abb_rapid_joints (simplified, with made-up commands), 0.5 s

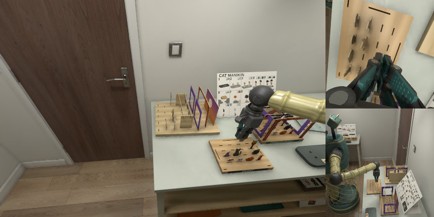R joints 142 83 34 122 -87 -83 -48, 554 -484 122, 0 0 -100, 100 -10 0, 2. Torso joints 610. Base. Camera 135 -15 671, 78 -13 -61, -16 -99 0
MoveAbsJ [141.9,82.8,34.1,121.8,-87.1,-83.5,-48.5], v10, fine, tool0;
g_MoveTo 2.4;
Set_torso [609.7];
Set_base [0.0,0.0,0.0];

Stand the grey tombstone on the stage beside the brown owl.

MoveAbsJ [140.7,85.9,31.7,123.0,-91.8,-82.1,-49.8], v100, fine, tool0;
g_MoveTo 0.0;
Set_base [0.1,0.0,0.0];
